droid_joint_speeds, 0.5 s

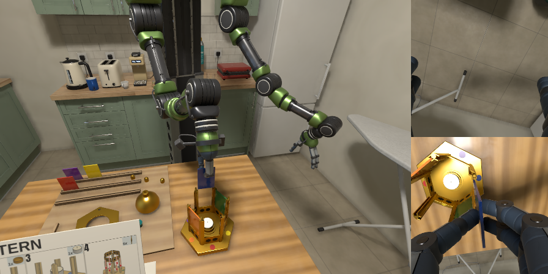R joints -1 32 92 -9 -89 -166, 669 -226 1077, -9 3 -100, -96 27 9, 0, tips 0 -7 145, 12 8 146, -12 7 146. L joints 18 37 41 -13 -116 -19, 568 400 839, 0 0 -100, -100 0 0, 126, tips 0 75 145, 12 -74 147, -12 -74 147. Torso joints 707. Base. Camera 1056 -428 1484, -75 38 -54, 45 89 1

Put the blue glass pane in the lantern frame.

[0.01, -0.02, -0.03, 0.02, 0.04, 0.00, 1.00, 0.000, 0.000, 0.000, 0.000, 0.000, 0.000, 0.000, 0.000, 0.000, 0.00, 0.00, 0.00, 0.00, 0.00, 0.00, 0.00, 0.000, 0.000, 0.000, 0.000, 0.000, 0.000, 0.000, 0.000, 0.000, 0.000, 0.000, 0.000, 0.000]
